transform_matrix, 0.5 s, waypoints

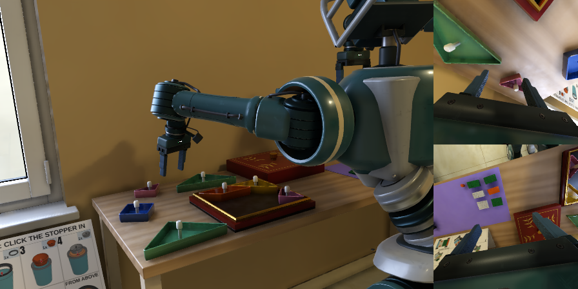R 382 -291 321, 0 0 -100, 0 100 0, 110. L 614 303 90, 21 9 -97, -38 92 0, 72. Base. Camera -519 725 404, 87 -46 -20, -48 -88 -6
right matrix: -1.000 0.000 0.000 0.382 0.000 1.000 0.001 -0.291 0.000 0.001 -1.000 0.321; gripper: 0.110
left matrix: -0.900 -0.381 0.211 0.614 -0.371 0.925 0.087 0.303 -0.228 0.000 -0.974 0.090; gripper: 0.072
base: 0.000 0.000 0.000

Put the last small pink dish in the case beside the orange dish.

left matrix: -0.820 -0.514 0.251 0.659 -0.493 0.858 0.148 0.371 -0.292 -0.003 -0.957 0.073
